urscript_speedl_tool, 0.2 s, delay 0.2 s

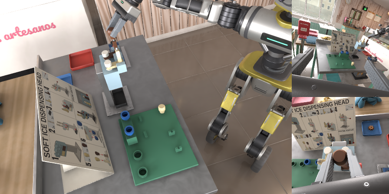R -176 479 700, -64 69 -34, -48 0 88, 28. L 517 438 274, -99 7 9, 8 -8 99, 110. Camera 833, -8 78 62, 99 11 0

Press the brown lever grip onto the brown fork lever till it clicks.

speedl(in_tool([-0.039, 0.000, 0.053, 0.00, 0.00, 0.00]), a=5) # right
rq_move(255) # right
speedl(in_tool([0.000, 0.000, 0.000, 0.00, 0.00, 0.00]), a=5) # left
rq_move(0) # left
